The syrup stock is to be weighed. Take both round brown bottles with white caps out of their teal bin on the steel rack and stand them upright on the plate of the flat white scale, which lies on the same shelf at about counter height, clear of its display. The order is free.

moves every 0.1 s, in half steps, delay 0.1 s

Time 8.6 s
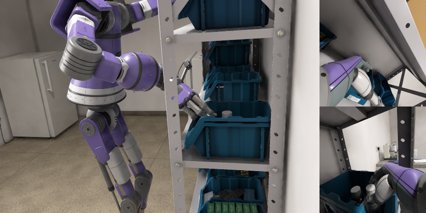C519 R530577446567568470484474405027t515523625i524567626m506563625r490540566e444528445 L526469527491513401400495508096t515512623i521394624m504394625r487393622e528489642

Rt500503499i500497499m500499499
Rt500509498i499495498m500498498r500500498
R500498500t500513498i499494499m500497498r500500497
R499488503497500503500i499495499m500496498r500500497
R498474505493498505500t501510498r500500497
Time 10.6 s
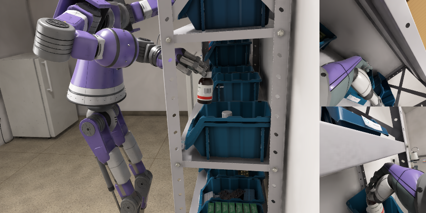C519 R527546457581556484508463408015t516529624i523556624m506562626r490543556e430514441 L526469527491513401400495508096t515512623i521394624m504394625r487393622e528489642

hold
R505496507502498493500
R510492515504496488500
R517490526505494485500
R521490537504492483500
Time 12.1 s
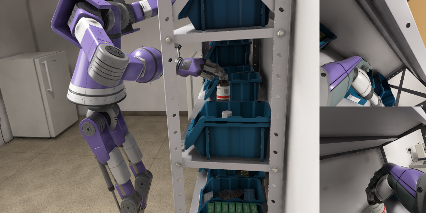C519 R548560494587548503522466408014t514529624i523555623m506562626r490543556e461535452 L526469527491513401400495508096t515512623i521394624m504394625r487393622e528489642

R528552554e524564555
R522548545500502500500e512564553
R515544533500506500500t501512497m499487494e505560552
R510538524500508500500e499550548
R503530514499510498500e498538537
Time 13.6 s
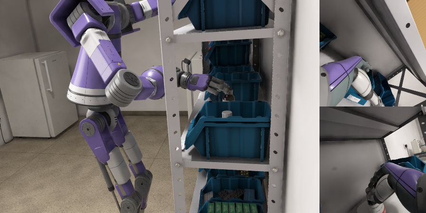C519 R555576507588548497515466407016t515528624i523555623m505563627r490543556e467558472 L526469527491513401400495508096t515512623i521394624m504394625r487393622e528489642

Rt500498500i500503501m500502500
R500498500t500495500i500508501m500507499r500499501
Rt500490500i501515502m500511499r500499505
R500498500t500487500i501518501m501514499r500499505
R497496499t500492500i501514501r500499505
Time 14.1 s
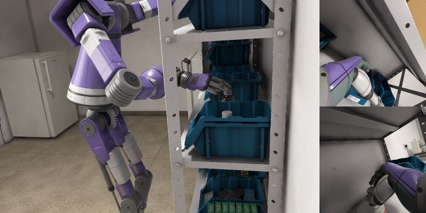C519 R555576508588548497515466407035t515520624i523568625m505572626r490542559e467558472 L526469527491513401400495508096t515512623i521394624m504394625r487393622e528489642

R486488497499496503500i500508500m501505500r500499505
R473480491500494506500r500499504
R464474473501492508500r500499503
R460472453501492508500
R463472433501492508500e446444429
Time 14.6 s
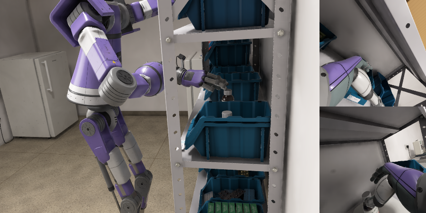C519 R548571504586552501521467408050t515514624i523579625m506580626r490540565e463555466 L526469527491513401400495508096t515512623i521394624m504394625r487393622e528489642

R468474418501492508500e438430425
R472476408498492507500e429422429
R473480403499494509500e426420437
R476478402499494509500e426416450
R478482401499494509500e426416460
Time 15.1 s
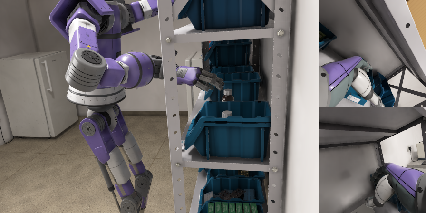C519 R540565481581558506529469409050t515514624i523579625m506580626r490540566e445537448 L526469527491513401400495508096t515512623i521394624m504394625r487393622e528489642

R481484402500496511500e433420471
R482494406501498513500
R489502418501498514500
R495508427503498518500
R498514447505500517500
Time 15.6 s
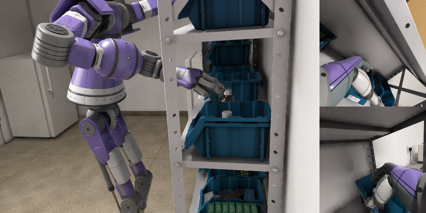C519 R535564457574567510536474410050t515514624i523579625m506580626r490540566e429518441 L526469527491513401400495508096t515512623i521394624m504394625r487393622e528489642

R498512462505500513500
R498510479503500507500
hold
hold
hold
R508514499t500502500m500499500
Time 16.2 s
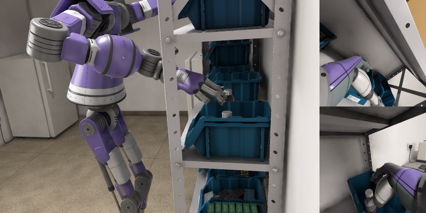C519 R534566450568572512538480410050t515514624i523579625m506580626r490540566e426514441 L526469527491513401400495508096t515512623i521394624m504394625r487393622e528489642

R516528496t500506499i500497500m500497499r500500499
R519536495t500502500i500498500m500497500r500500501
R519536493t500503500m500498500r500501500
R517532493t501508499i500496499m500496499r500501498
R513526495t500502500i500499500m500499500r500501500
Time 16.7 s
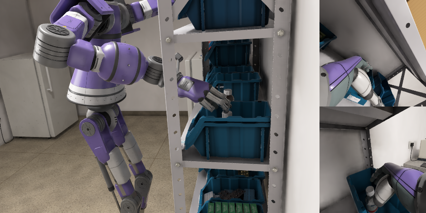C519 R538573449568572512538480410044t515518624i523577625m506577625r490540566e430519441 L526469527491513401400495508096t515512623i521394624m504394625r487393622e528489642

R510520494t500498500r500499501
R509516496
hold
R502502499
R500500500
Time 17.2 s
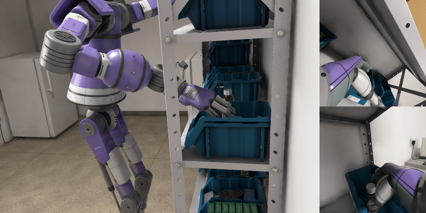C519 R541578448568572512538480410043t515519624i523576625m506576625r490540566e432522442 L526469527491513401400495508096t515512623i521394624m504394625r487393622e528489642

hold
Rt500502500i500498500m500497500
Rt500504500i500496500m500495500
Ri500496500m500495500
Rt500504500i500496500m500495500
Rt500503500i500496500m500495500
Rt500503500i500496500m500495500
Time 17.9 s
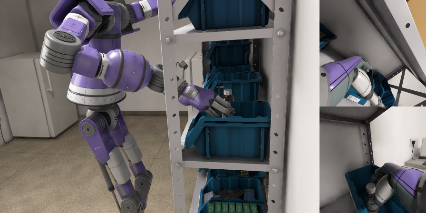C519 R541578448568572512538479410034t515522624i523572625m506570625r490540566e432522442 L526469527491513401400495508096t515512623i521394624m504394625r487393622e528489642

Rt500503500i500496500m500495500
Rt500503500i500501500m500495500
Rt500504500m500495500
Rt500499500i500499500m500499500
Rt500504499i500496499m500497498r500500499
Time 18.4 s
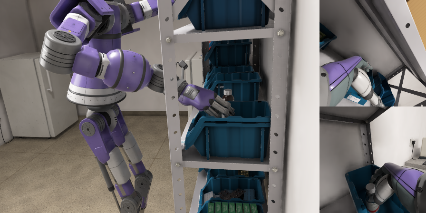C519 R541578448568572512538479410026t515526624i524570625m506564626r490540566e432522442 L526469527491513401400495508096t515512623i521394624m504394625r487393622e528489642

Rt500509498i500494499m500495497r500500497
R500498500498500501500t501512497i499494499m500494497
R499484498496502501500t500509498i499496500m500496499r500500497
R497466499494502502500r500500497
R487448505489500500500t501510498i500496499m499495499r500500497
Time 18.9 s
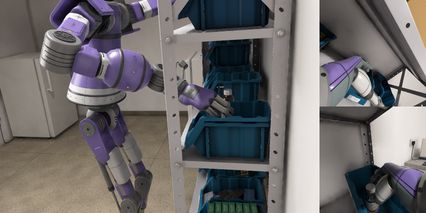C519 R541577448568573511537479410024t515527624i523567625m507563625r490540563e432522442 L526469527491513401400495508096t515512623i521394624m504394625r487393622e528489642

R475442514486496501500m499495498r500500497
R466444522484494502500t502511497i500495498m500494497r500501497
R463452525484492502500t502513497i499494498m500494497
R465462525488492503500r500501498
R472470517493492503500r500501498
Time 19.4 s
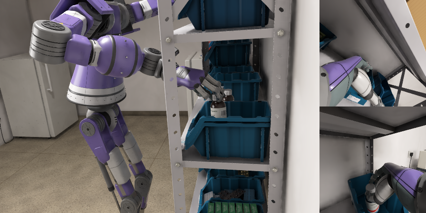C519 R534563452566575504541468414023t515527624i524566625m506563625r490541558e427515441 L526469527491513401400495508096t515512623i521394624m504394625r487393622e528489642

R485482510
R495494504
Rr500501499
hold
hold
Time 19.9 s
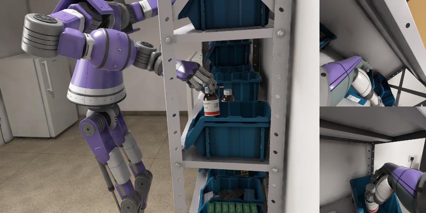C519 R530559454565576504544466417023t515527624i523566625m506563625r490542556e423511441 L526469527491513401400495508096t515512623i521394624m504394625r487393622e528489642

hold
R490490506498496505500
R477480513496492512500
R465472520497490514500
R458470525500486515500
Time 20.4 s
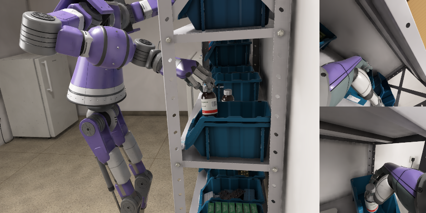C519 R528558455562578504548467418023t515527624i523566625m506563625r490543556e422509441 L526469527491513401400495508096t515512623i521394624m504394625r487393622e528489642

R460476524505482513500
R465482525511480511500
R474488527516478507500e462468513
R482492531520480503500
R497498542523482499500
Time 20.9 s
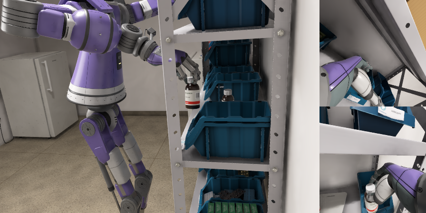C519 R518553463551584519563478426023t515527624i523566625m506563625r490543556e411498443 L526469527491513401400495508096t515512623i521394624m504394625r487393622e528489642

R512508553523484498500
R535522561517490493500
R552536561507498491500
R563546555501504491500
R568550546499508492500
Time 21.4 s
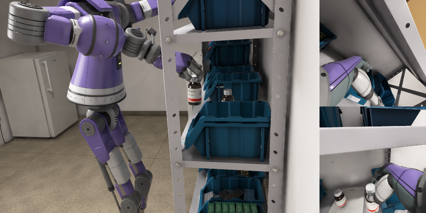C519 R524556478552577537571486431023t515527624i523566625m506563625r490543556e418505442 L526469527491513401400495508096t515512623i521394624m504394625r487393622e528489642

R571550543498512494500
R570550541497514497500
R563544535499514498500
R557540529499512498500e574558529
R547534522500512500500
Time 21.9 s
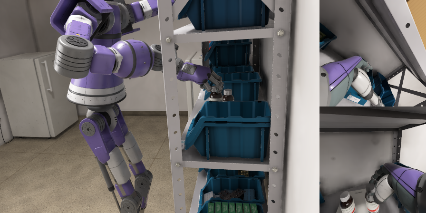C519 R543569488558575531563482424023t515527624i523566625m506562625r490543556e442528444 L526469527491513401400495508096t515512623i521394624m504394625r487393622e528489642

R537530518500510500500
R521526511500510500500
R509522507498508501500
R503510503
R500504500500502500500
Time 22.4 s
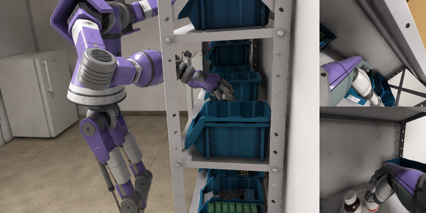C519 R551577492561575525556482419023t515527624i523566625m506562625r490543556e453537450 L526469527491513401400495508096t515512623i521394624m504394625r487393622e528489642

hold
hold
Rt501510497i500496499m500496499
Rt500503499i500499500m500499500
Rt500499500i500501500m500501500
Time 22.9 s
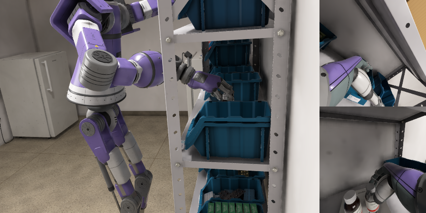C519 R551578492561575524555482418023t516527624i523566625m506563625r490543556e453538450 L526469527491513401400495508096t515512623i521394624m504394625r487393622e528489642

Rt500498500
Rt500498500i500502500m500502500
Rt500498500i500502500m500502500
Rt500495500i500506500m500508500r500499502
Rt500490500i500511500m500516499r500499505
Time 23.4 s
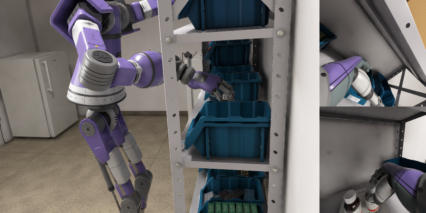C519 R551578492561576524555482418028t515524624i524569625m506565625r490543556e453538450 L526469527491513401400495508096t515512623i521394624m504394625r487393622e528489642

Rt500488500i500513500m500518500r500498506
Ri500508500m500510500r500498506
Rr500499505
hold
R497498499r500500502
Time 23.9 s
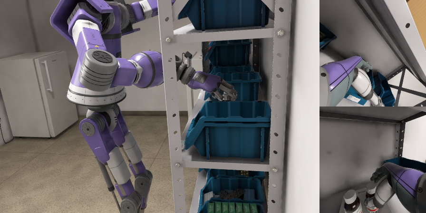C519 R551578492561575524555482418056t515512624i524582625m506583625r490540564e453538450 L526469527491513401400495508096t515512623i521394624m504394625r487393622e528489642

R487486494501494497500
R474472489500488494500r500500501
R459464488501482491500
R449466496502478488500
R442468506502472484500
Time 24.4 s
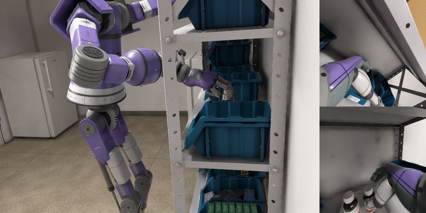C519 R546573491562573529560480423056t515511624i524582625m506583625r490540566e446533447 L526469527491513401400495508096t515512623i521394624m504394625r487393622e528489642

R439472515502468484500
R437474520502466484500
R436476523502468484500
R438478522503470486500
R440480523502474488500
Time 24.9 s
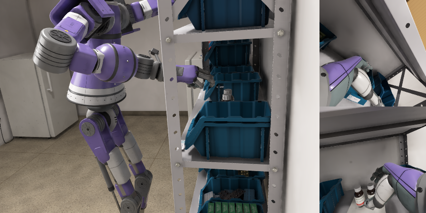C519 R530565496561564547576471441056t515511624i524582625m506583625r490540566e427520442 L526469527491513401400495508096t515512623i521394624m504394625r487393622e528489642

R448484521501480491500
R457486517502486493500
R476492510502492495500
R493496505
hold
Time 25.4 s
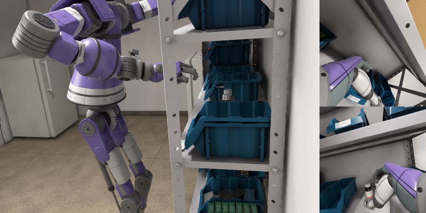C519 R517561501557558558582465454056t515511624i524582625m506583625r490540566e419510442 L526469527491513401400495508096t515512623i521394624m504394625r487393622e528489642

hold
hold
hold
hold
hold
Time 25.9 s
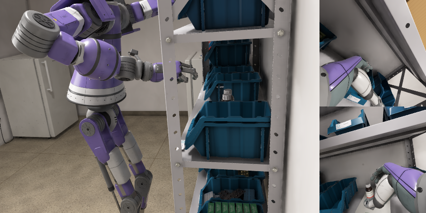C519 R517561501557558558582465454056t515511624i524582625m506583625r490540566e419510442 L526469527491513401400495508096t515512623i521394624m504394625r487393622e528489642

hold
hold
hold
hold
hold
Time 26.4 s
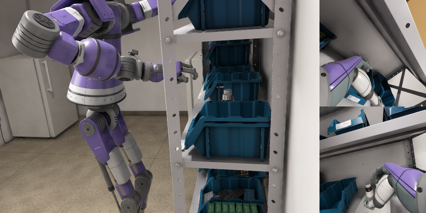C519 R518561501557558558582465454056t515511624i524582625m506583625r490540566e419510442 L526469527491513401400495508096t515512623i521394624m504394625r487393622e528489642

done
